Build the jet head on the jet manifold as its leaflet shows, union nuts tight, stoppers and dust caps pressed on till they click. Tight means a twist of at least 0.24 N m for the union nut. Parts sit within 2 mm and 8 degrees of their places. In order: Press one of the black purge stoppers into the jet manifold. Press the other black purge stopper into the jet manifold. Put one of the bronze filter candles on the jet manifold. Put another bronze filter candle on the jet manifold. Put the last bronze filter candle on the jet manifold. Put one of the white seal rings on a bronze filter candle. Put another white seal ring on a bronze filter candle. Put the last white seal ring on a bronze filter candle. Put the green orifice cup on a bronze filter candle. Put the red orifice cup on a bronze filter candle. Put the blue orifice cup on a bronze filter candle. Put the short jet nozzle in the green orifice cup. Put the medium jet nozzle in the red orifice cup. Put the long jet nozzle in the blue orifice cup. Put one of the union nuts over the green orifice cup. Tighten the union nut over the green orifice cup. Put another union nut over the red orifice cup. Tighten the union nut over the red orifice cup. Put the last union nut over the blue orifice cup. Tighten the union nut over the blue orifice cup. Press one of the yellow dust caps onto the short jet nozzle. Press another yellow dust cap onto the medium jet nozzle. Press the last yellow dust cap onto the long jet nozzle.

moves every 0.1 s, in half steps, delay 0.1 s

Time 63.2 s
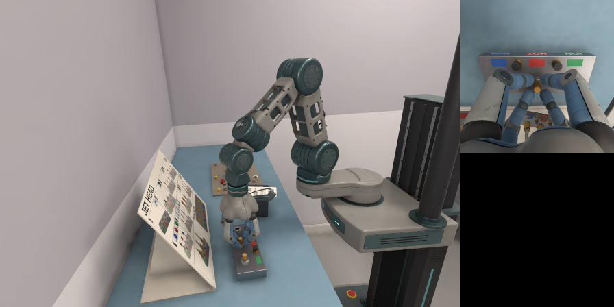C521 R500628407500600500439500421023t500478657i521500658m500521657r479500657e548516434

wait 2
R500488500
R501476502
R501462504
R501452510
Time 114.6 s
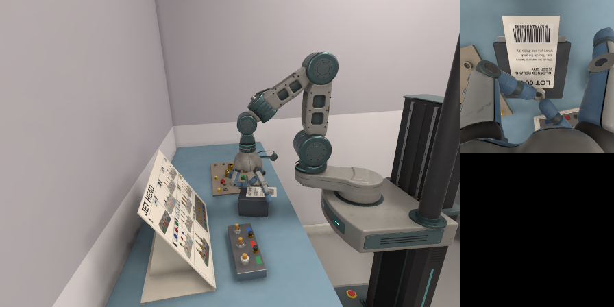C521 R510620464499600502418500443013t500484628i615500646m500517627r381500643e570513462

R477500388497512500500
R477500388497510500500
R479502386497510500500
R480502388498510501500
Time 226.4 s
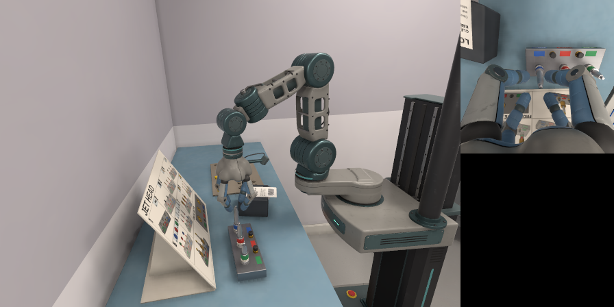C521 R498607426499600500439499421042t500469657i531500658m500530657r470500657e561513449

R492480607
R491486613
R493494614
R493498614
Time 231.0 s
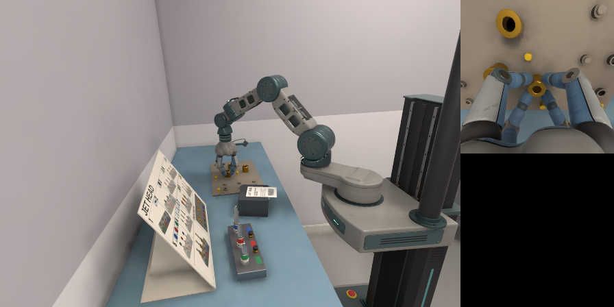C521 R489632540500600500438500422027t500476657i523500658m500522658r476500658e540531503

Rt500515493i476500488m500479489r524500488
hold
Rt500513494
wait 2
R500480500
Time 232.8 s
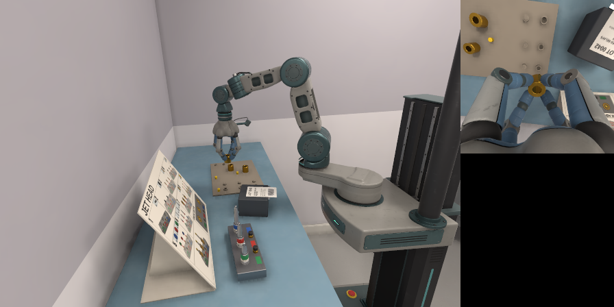C521 R492599504499600501446500416024t500478656i521500658m500521657r478500657e557515479

R509498384497490500500
R507500386497490500500
R507500386499490498500i476499487m499480489r523499488
R508500383499490498500
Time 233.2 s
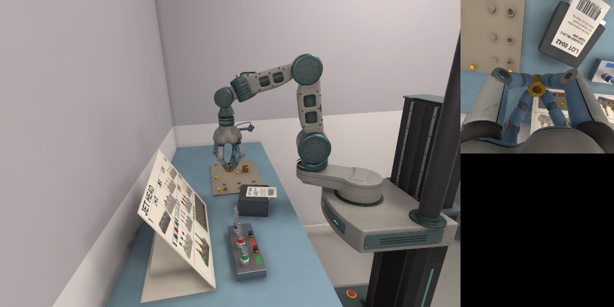C521 R494599479499600500451500413024t500478656i521500658m500521657r478500657e562513469

R509500384500490500500i476499487m499480489r523499488
R507498386500490500500i476499487m499480489r523499488
R507498386499490498500i476499487m499480489r523499488
R507500386499492498500i476499487m499480489r523499488
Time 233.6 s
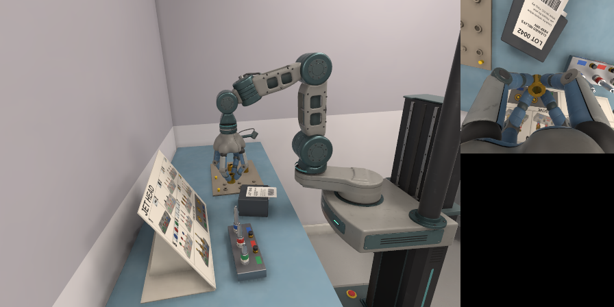C521 R495599455499600501458500409024t500478656i521500657m500521657r478500657e565513461

R507500386497492500500i476499487m499480489r523499488
R507498386498490501500i476499487m498480489r523499488
R507500386500490500500i476499487m498480489r523499488
R507502386500490500500i476499487m498480489r523499488
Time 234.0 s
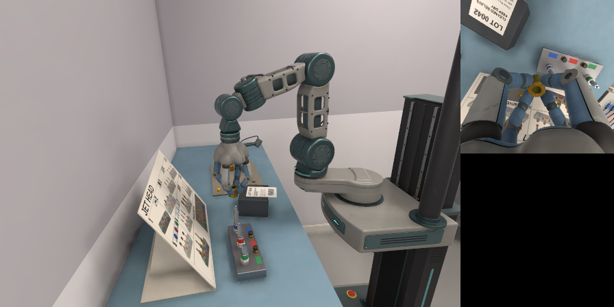C521 R497599430499600500464500407024t500478656i521500657m500521657r478500657e563513453

R507504386499490498500i476499487m498480489r523499488
R509506387497490500500i476499487m498480489r523499488
R508508393498492501500i476499487m498480489r523499488
R505510417500494500500i476499487m498480489r523499488
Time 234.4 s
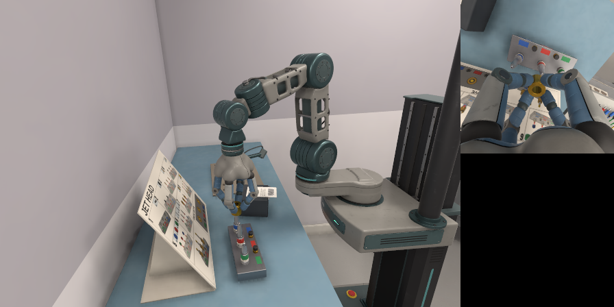C521 R499600406500600500471500404024t500478656i521500657m500521657r478500657e558513442

R503512442500496500500i476499487m498480489r523499488
R502516459498496501500i476499487m498480489r523499489
R503518466i476499487m498480489r522499489
R502516477i476499487m498480489r523499488
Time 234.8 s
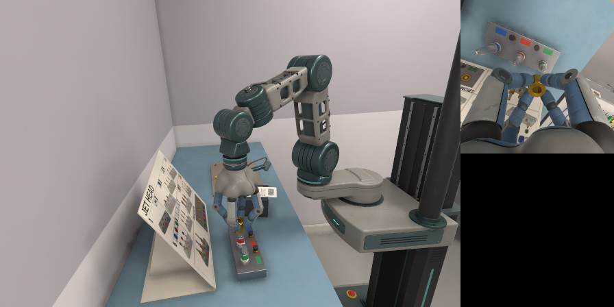C521 R500603392500600500474500403024t500478656i521500657m500521657r478500657e554514434

R499508490i476499487m498480489r523499488
R500504497i476499487m498480489r523499488
Ri476499487m498480489r523499488
R500500500500498500500i476499487m498480489r523499488
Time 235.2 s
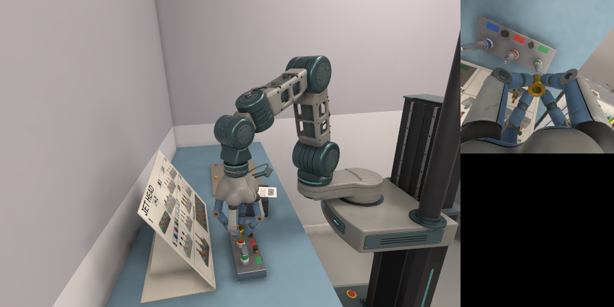C521 R500605389499600500474500403024t500478656i521500657m500521657r478500657e553515431

Ri476499487m497480489r523499488
Ri476499487m497480489r523499488
R500500500i476499487m497480489r523499488
Ri476499487m497480489r523498488
Ri476498487m497480489r523498488
Ri476498487m497480489r523498488
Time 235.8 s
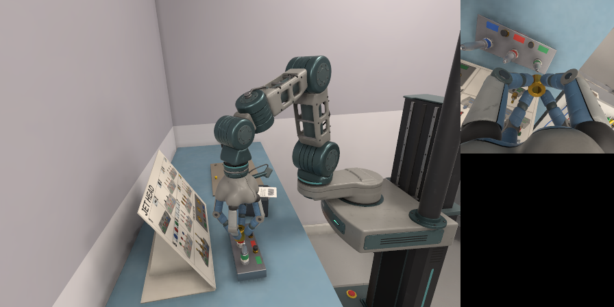C521 R500605389499600500475500403024t500478656i521500657m500521657r478500657e553515431

R501500502i476498487m497480489r523498488
Ri476498487m497480489r523498488
Ri476498487m497480489r523498488
Ri476498487m497480489r523498488
Ri476498487m497480489r523498488
Ri476498487m497480489r523498488
R507506502i476498487m497480489r523498488
R516522507i476498487m497480489r523498488
R516532507i476498487m497480489r523498488
R510536505i476498487m497480489r523498488
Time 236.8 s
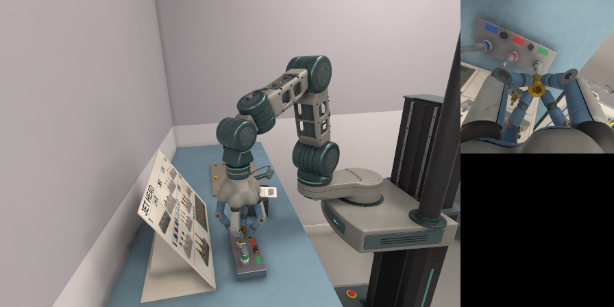C521 R502607389499600500475500403024t500478656i521500657m500521657r478500657e553515432

R501536502i476498487m497480489r524498488
R500536500i476498487m496480489r524498488
R500530500i476498487m496480489r524498488
R500522500i476498487m496480489r523498488
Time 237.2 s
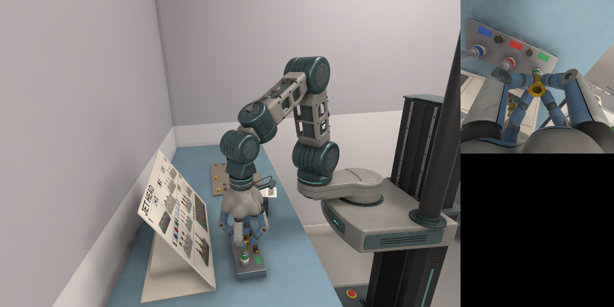C521 R503615390500600500475500403024t500478656i521500657m500521657r478500658e551515430

R500514500i476498487m496480489r523498488
R501512502i476498487m496480489r523498488
R501510502i476498487m496480489r523498488
R500510500i476498487m496480489r523498488
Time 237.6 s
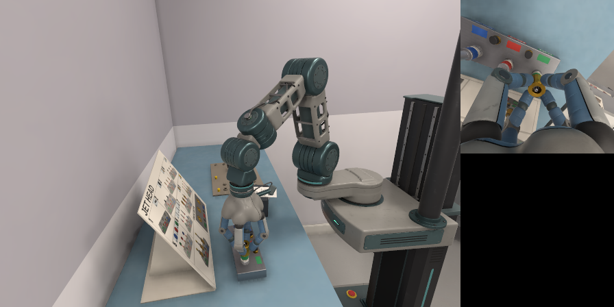C521 R503619390500600500475500403024t500478656i521500657m500521657r478500658e550516429

R500508500i476498487m496480489r523498488
Ri476498487m496480489r523498488
Ri476498487m496480489r523498488
Ri476498487m496480489r523498488
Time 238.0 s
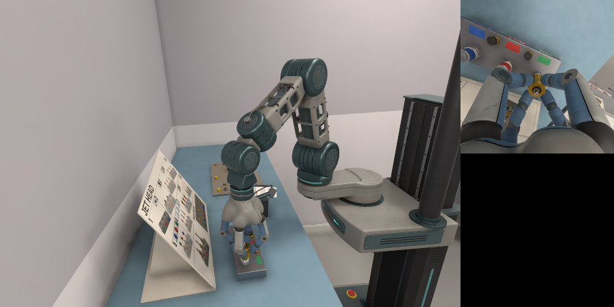C521 R503621390500600500475500403024t500478656i521500657m500521657r478500658e549516429

Rt499512494i476498487m496480489r523498487
Rt499512494i476498487m496480489r523498487
R498504501t499512495i476498487m496480489r523498488
R498510501t499512495i476498487m496480489r523498488
R498512501t499512495i476498487m496480489r523498488
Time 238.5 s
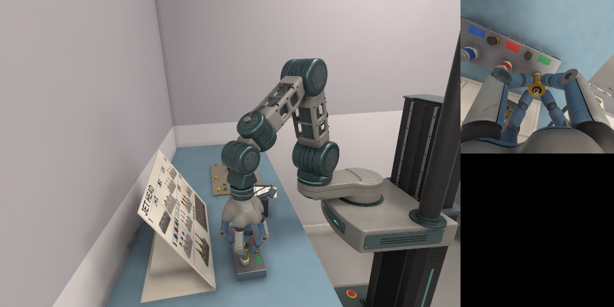C521 R503621390499600500475500403024t500478656i521500657m500521657r478500657e549516429

R500510500t499512494i476498487m496480489r523498488
R501506502t499512494i476498487m496480489r523498488
Rt499512494i476498487m496480489r523498488
R500500500t499512495i476498487m496480489r523498488
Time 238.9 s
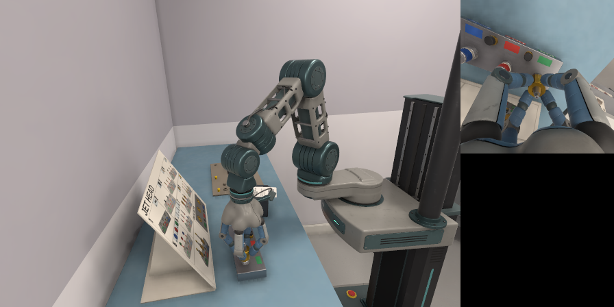C521 R503623390500600500475500403024t500478656i521500657m500521657r478500657e548517428

Rt499512495i477498487m496480489r523498488
Rt499512495i477498487m496480489r523498488
R500500500t499512494i477498487m496480489r523498488
R500504500t499512494i477498487m496480489r523498488
R500506500t499512494i477498487m496480489r523498488
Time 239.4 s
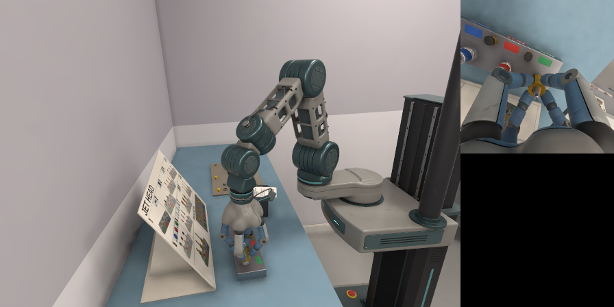C521 R502624390499600500475500403024t500478656i521500657m500521657r478500657e548517428

R500506500t499512495i477498487m496480489r523498488
R500504500500508500500i477498487m496480489r523498488
R498504501500522500500i477498487m495480489r523498488
R498504501500534500500t499512494i477498487m495481489r523498488
